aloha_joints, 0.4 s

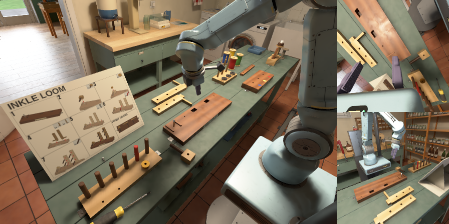R joints -5 16 19 115 -44 75 -51, 435 82 239, -7 -33 -94, -92 40 -7, 72. Torso joints 526. Camera 140 576 601, 51 -57 -65, -72 -70 5
[-0.085, 0.276, 0.328, 2.008, -0.776, 1.316, -0.883, 1.00, 0.526]

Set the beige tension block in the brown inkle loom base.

[-0.118, 0.337, 0.328, 1.979, -0.735, 1.334, -0.767, 1.00, 0.526]
